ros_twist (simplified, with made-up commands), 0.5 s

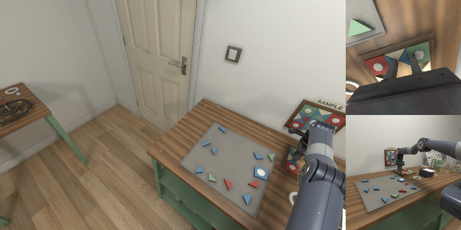R 767 -16 34, 5 -4 -100, 100 3 5, 33. Base. Camera 5 206 771, 55 46 -70, 65 -76 0

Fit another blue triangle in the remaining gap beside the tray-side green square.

twist: {linear: {x: -0.010, y: 0.062, z: 0.053}, angular: {x: 0.08, y: 0.00, z: -0.05}}
gripper: {position: 0.040}
cmd_vel: {linear: {x: 0.000, y: 0.000}, angular: {z: 0.000}}
